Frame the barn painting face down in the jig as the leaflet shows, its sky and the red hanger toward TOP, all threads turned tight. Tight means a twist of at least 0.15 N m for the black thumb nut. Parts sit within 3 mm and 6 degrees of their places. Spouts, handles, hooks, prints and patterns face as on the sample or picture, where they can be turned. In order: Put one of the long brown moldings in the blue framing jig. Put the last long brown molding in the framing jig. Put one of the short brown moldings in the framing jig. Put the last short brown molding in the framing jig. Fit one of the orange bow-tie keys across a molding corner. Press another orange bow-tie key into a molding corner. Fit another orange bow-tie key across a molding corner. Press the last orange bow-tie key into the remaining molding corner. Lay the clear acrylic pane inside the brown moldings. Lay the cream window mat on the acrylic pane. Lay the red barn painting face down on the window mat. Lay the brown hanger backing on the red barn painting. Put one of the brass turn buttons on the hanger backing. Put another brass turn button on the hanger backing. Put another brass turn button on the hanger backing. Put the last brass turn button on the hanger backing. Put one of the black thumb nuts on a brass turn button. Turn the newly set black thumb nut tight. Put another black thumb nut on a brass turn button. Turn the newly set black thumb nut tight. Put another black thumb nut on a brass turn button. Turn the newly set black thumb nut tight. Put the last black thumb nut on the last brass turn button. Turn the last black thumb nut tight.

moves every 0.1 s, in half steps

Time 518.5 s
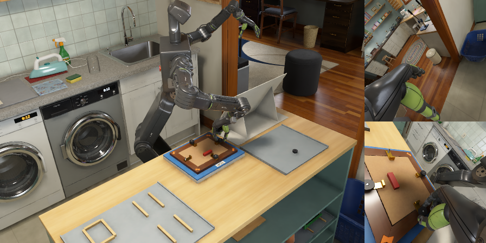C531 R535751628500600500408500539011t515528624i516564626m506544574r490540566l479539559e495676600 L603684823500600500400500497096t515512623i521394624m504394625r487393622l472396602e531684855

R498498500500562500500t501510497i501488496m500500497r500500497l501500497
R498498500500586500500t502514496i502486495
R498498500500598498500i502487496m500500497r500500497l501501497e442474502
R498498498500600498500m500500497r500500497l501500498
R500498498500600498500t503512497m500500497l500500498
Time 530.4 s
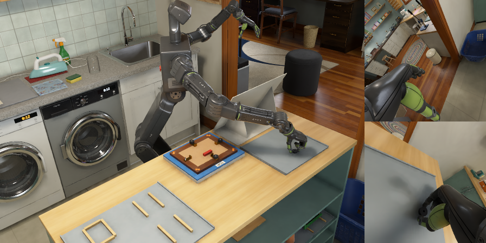C531 R625760609500600500597500523012t515527624i515565626m507543574r490541566l479539560e529695612 L603684823500600500400500497096t515512623i521394624m504394625r487393622l472396602e531684855

Rt500504499i500494498m500500499r500500499l500500499
Rt501509498i501491497m500500497r500500497l501500497
Rt501511497i501490497
Rt501512497m500500497r500500497l501501497
Ri502490497m500500497r500500497l501500497
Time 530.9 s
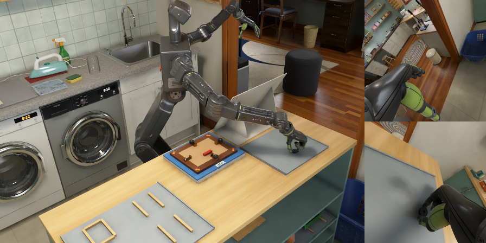C531 R625760609500600500597500523010t515528624i515563625m507543571r490541563l479539557e529695612 L603684823500600500400500497096t515512623i521394624m504394625r487393622l472396602e531684855

R498486502t500509498i501491498m500500497l500500498
R498466502t501505499i501495499m500500497r500500497l500500498
R498438500m500500497
R496416500t501505499r499501498l500501499
R496414502m500501499
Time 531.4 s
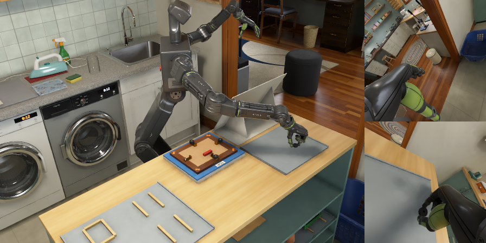C531 R625751609500600500597500523010t515528624i516563626m507543567r491540560l479540554e527690610 L603684823500600500400500497096t515512623i521394624m504394625r487393622l472396602e531684855

R496432502
R498460502
R500482502
hold
hold
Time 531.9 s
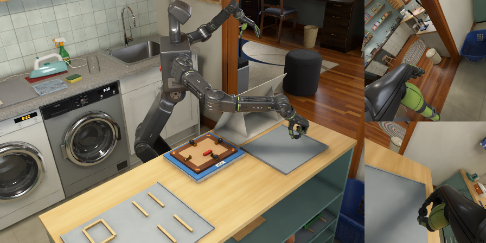C531 R625739609500600500597500523011t515528624i516563626m507544567r490541559l479540553e527687610 L603684823500600500400500497096t515512623i521394624m504394625r487393622l472396602e531684855

R496498500
hold
hold
R496498502
hold
hold
